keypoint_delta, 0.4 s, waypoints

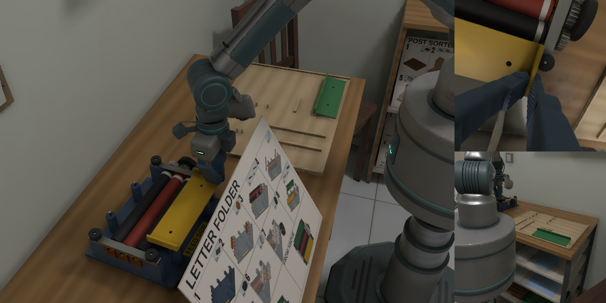R -44 711 742, 2 100 2, 40 -3 91, 4. Base. Camera 816, -2 65 76, 100 3 0

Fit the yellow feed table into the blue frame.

R504508496500500500496501492 B500500500
